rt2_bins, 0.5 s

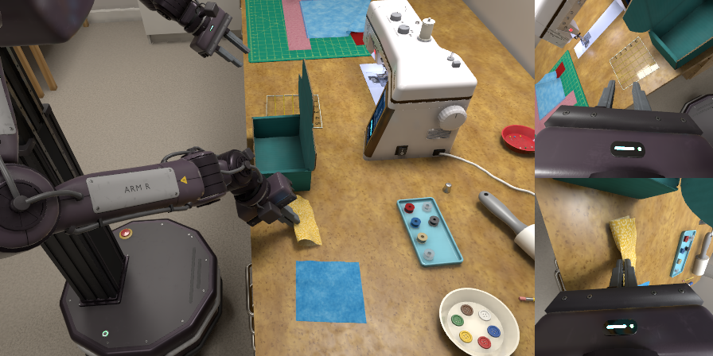R 481 -213 793, 57 7 -82, 81 11 57, 2. L 394 211 936, 71 -1 -71, -51 -71 -50, 30. Base. Camera 412 -746 1484, 3 69 -72, 100 -7 -3

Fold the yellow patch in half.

0 121 127 121 128 128 128 211 128 128 128 128 128 128 185 128 128 128
